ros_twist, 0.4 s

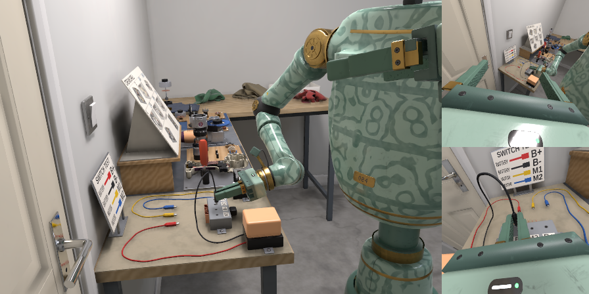R 367 -302 81, 93 -30 -21, -31 -95 -1, 10. L 444 245 473, 21 -95 -22, -97 -18 -13, 110. Base. Camera 801 548 533, -44 -84 -31, -88 48 -5

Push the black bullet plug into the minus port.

right_twist: {linear: {x: 0.005, y: -0.001, z: -0.036}, angular: {x: 0.00, y: 0.00, z: 0.00}}
right_gripper: {position: 0.000}
left_twist: {linear: {x: 0.000, y: 0.000, z: 0.000}, angular: {x: 0.00, y: 0.00, z: 0.00}}
left_gripper: {position: 0.110}
cmd_vel: {linear: {x: 0.000, y: 0.000}, angular: {z: 0.000}}
